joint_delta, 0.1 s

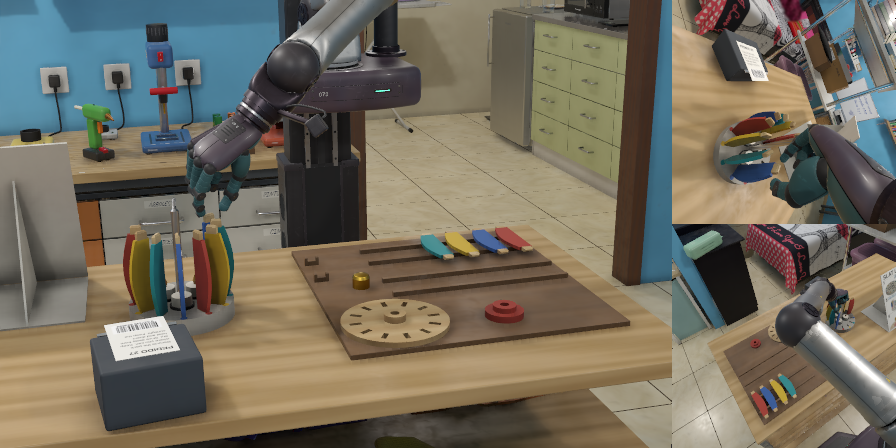R joints -14 69 -56 77 17 34 32, 594 -293 160, -29 -20 -93, 52 -86 2, 15, tips 15 26 124, 15 68 126, 6 44 72, -10 41 65, -22 39 59. Torso joints 830. Base. Camera 1966 -395 561, -93 20 -30, 21 98 -3

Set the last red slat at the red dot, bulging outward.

R466404560609483391394499t500500500i500499500m500500502r500499501l500500499
